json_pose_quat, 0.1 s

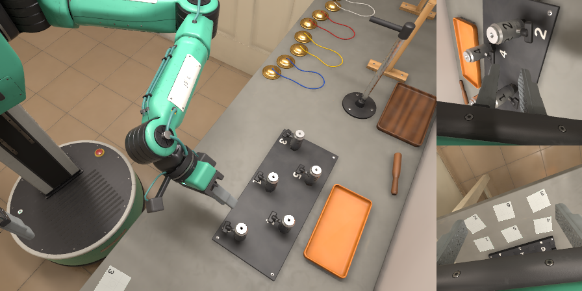R 551 -76 240, 0 0 -100, 0 100 0, 110. L 699 274 94, 64 27 -72, -74 -5 -67, 24. Camera 845 105 694, -36 36 -86, 72 70 -1
{"right": {"position": [0.551, -0.076, 0.240], "rotation": [0.001, 0.000, -1.000, 0.001], "gripper": 0.110}, "left": {"position": [0.699, 0.274, 0.094], "rotation": [0.334, -0.706, 0.602, -0.168], "gripper": 0.024}}

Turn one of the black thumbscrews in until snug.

{"left": {"position": [0.697, 0.244, 0.072], "rotation": [0.412, -0.682, 0.563, -0.219]}}
